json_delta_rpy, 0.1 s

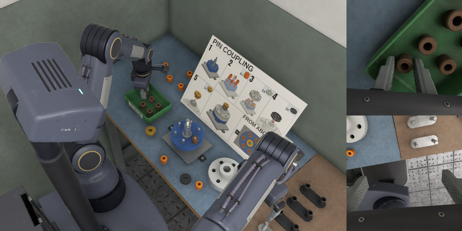R 351 -230 276, 0 0 -100, 0 -100 0, 110. L 403 417 23, 0 0 -100, -71 -71 0, 28. Base. Camera -32 -420 1133, 34 49 -80, 82 -57 0

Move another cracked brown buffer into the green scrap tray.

{"left": {"grip": 0.31}}
